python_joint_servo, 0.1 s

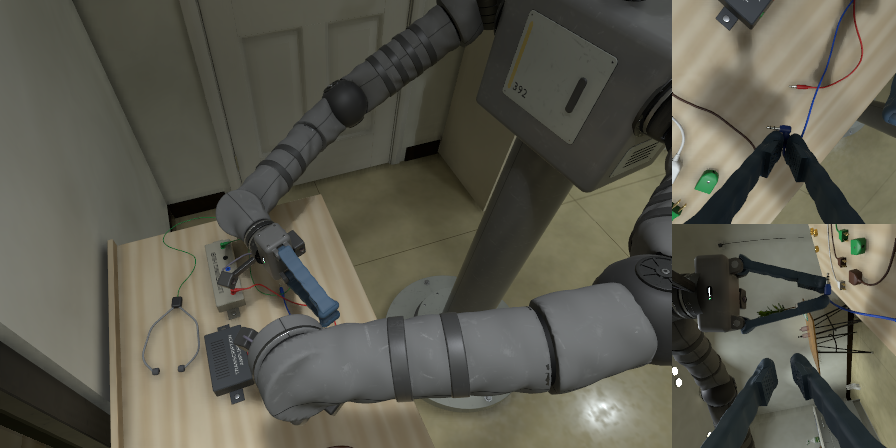R joints 58 9 -59 50 -62 81 -23, 597 135 193, -21 98 -1, -6 -2 -100, 16. L joints 94 26 -109 55 -96 101 -74, 644 222 130, -17 -15 -97, -90 -38 22, 4. Camera 723 413 784, -28 -56 -78, -89 45 0
right.servo_j([1.010, 0.152, -1.029, 0.866, -1.083, 1.420, -0.407])
right.gripper.move(0.016)
left.servo_j([1.647, 0.462, -1.901, 0.959, -1.671, 1.763, -1.283])
left.gripper.move(0.004)

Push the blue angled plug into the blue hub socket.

right.servo_j([1.024, 0.094, -1.034, 0.794, -1.087, 1.418, -0.429])
left.servo_j([1.678, 0.483, -1.913, 0.961, -1.636, 1.834, -1.780])
left.gripper.move(0.001)
